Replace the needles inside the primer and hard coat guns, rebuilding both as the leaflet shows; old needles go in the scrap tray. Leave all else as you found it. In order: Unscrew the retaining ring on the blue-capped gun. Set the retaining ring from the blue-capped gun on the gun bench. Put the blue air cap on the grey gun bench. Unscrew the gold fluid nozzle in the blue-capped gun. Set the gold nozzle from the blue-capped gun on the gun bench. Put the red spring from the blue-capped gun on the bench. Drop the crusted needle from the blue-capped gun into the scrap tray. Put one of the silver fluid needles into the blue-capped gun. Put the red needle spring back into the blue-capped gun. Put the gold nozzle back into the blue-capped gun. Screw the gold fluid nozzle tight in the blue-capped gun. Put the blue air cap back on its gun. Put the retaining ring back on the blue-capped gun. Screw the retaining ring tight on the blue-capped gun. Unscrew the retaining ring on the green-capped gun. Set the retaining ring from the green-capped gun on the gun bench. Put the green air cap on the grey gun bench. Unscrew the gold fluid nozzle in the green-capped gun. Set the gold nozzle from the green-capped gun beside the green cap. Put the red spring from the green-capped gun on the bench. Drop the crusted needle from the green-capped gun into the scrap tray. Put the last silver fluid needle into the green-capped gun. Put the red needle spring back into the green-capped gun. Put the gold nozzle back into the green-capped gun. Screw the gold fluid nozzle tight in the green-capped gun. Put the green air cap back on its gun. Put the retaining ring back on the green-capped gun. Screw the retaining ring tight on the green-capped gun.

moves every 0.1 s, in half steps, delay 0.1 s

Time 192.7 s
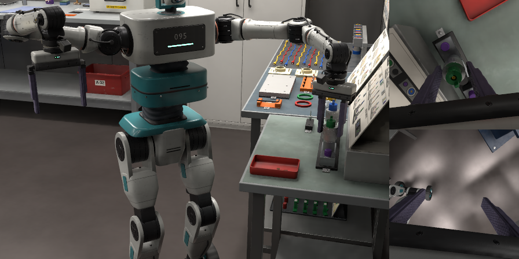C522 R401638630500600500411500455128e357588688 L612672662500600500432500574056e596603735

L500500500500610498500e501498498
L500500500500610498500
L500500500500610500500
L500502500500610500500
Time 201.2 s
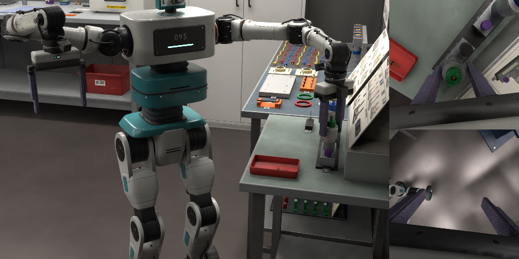C522 R401638630500600500411500455128e357588688 L612672662500600500584500554056e596604735

hold
L500500500500500500490
L500500500500500500490
L500500500500500500490
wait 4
L500500500500454500500
L500500500500410500500
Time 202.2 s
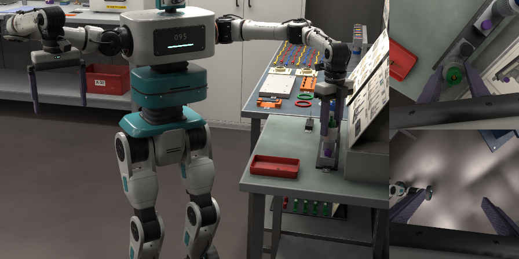C522 R401638630500600500411500455128e357588688 L611672662500600500582500557046e596604735

L500498500500394500500e500496500
L500498500500394500500
L500498500500392500500
L500496500500392500500e499492502
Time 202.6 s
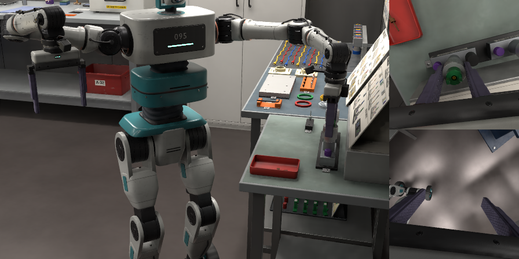C522 R401638630500600500411500455128e357588688 L611672662500600500517500599046e596604735

L500496502500394500500
L500496502500394500500
L500496502500392500500
L500496502500392500500e500494500
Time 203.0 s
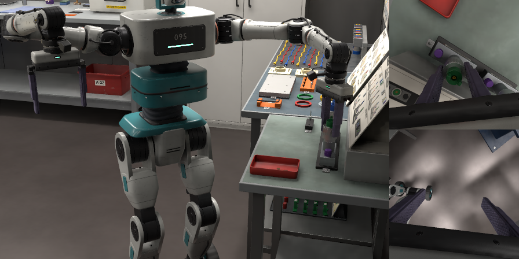C522 R401638630500600500411500455128e357588688 L611672661500600500440500580046e596603735

L500496502500392500500
L500496502500394500500
L500496502500394500500e500494498
L500496502500392500500
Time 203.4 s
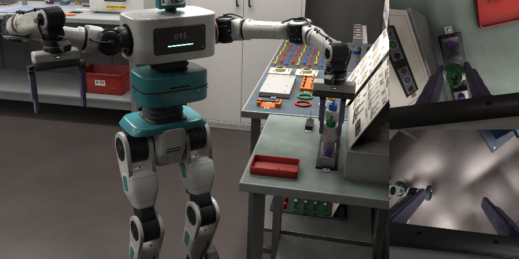C522 R401638630500600500411500455128e357588688 L611672661500600500401500512046e596602735

L500496502500392500500
L500496502500392500500e500492498
L500496502500394500500
L500496502500394500500
